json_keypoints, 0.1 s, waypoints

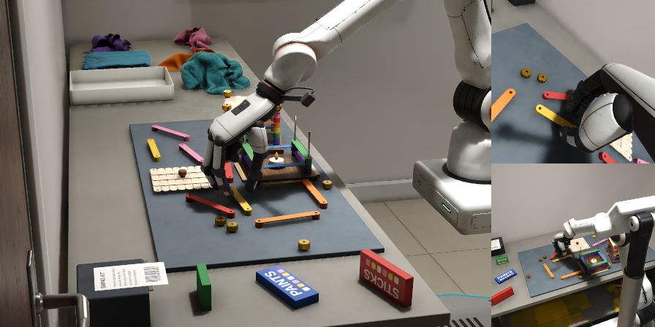R 680 139 53, -2 -1 -100, 99 12 -2, 28, tips 22 42 177, 34 91 178, 9 91 178, -14 57 94, -30 56 85. Base. Camera 981 1706 711, -18 -92 -36, -98 20 0
{"arm": {"points": [682.1, 139.8, 173.2, 656.5, 136.1, 53.6, 704.2, 141.7, 52.9], "thumb": [21.7, 41.7, 176.8], "index": [33.9, 90.8, 178.3], "middle": [9.4, 91.3, 178.0], "ring": [-13.8, 56.8, 93.9], "little": [-30.1, 55.7, 84.5]}, "base": [0.0, 0.0, 0.000]}

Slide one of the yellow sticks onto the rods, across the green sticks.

{"arm": {"points": [682.6, 140.0, 156.1, 656.4, 136.6, 36.5, 704.8, 141.8, 35.7], "thumb": [21.9, 41.3, 176.8], "index": [33.9, 92.2, 178.3], "ring": [-13.9, 56.7, 92.7], "little": [-30.5, 55.7, 84.0]}, "base": [-0.1, -0.3, 0.000]}
